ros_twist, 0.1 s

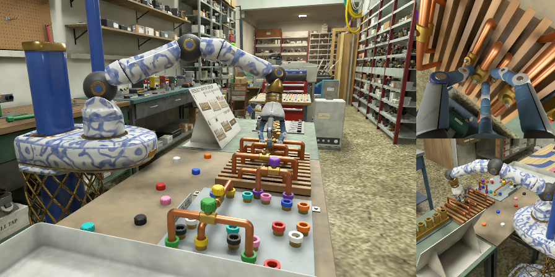R 632 161 63, 0 -34 -94, 0 94 -34, 31, tips 0 -32 147, 17 10 147, -17 10 147. Base. Camera 734 -857 338, -30 92 -24, 95 31 -1

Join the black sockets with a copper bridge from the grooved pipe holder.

twist: {linear: {x: 0.000, y: 0.000, z: 0.000}, angular: {x: 0.00, y: 0.00, z: 0.00}}
gripper: {position: 0.024}
thumb: {thumb_x: 0.000, thumb_y: 0.000, thumb_z: 0.000}
index: {index_x: -0.015, index_y: -0.008, index_z: 0.000}
middle: {middle_x: 0.014, middle_y: -0.008, middle_z: 0.000}
cmd_vel: {linear: {x: 0.000, y: 0.000}, angular: {z: 0.00}}
